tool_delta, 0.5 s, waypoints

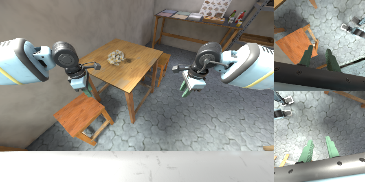R 246 380 294, -1 100 0, 1 0 100, 34. L -248 380 295, 0 100 0, 26 0 -97, 35. Base. Head 0 52. Camera 1306, 0 78 62, 100 0 0

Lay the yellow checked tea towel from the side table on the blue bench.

R500500500 L500500500 B601439530 E499499
